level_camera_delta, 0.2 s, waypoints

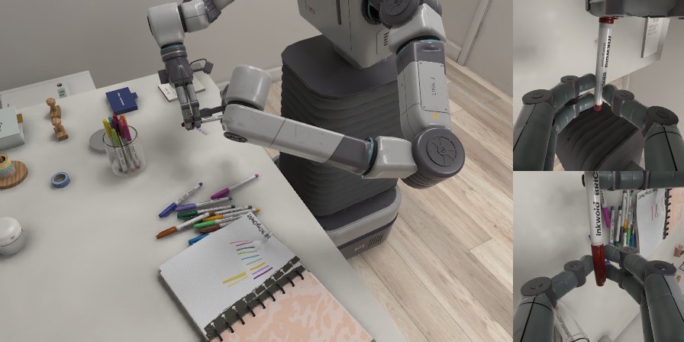R -153 648 781, 23 77 -60, 28 -64 -71, 4, tips 0 -11 145, 12 11 146, -12 10 146. L -70 648 806, -24 76 60, -27 -65 71, 4, tips 0 11 145, 12 -9 146, -12 -10 146. Camera 1530, 0 72 69, 100 0 0

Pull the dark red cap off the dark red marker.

R500500500500500500496t500523488i500483492m500485493 L500500500500500500496t500478488i500519491m500517491
